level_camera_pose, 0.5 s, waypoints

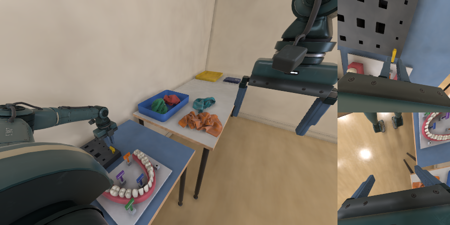R 219 156 230, 0 100 0, -82 0 58, 110. L -339 525 520, 1 100 -1, 53 0 85, 17. Base. Camera 650, 0 52 85, 100 0 0
R555539307500600500418500558110 L415631380501600499553500585017 B500500500

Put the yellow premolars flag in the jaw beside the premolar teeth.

L415639380500600499554501584023
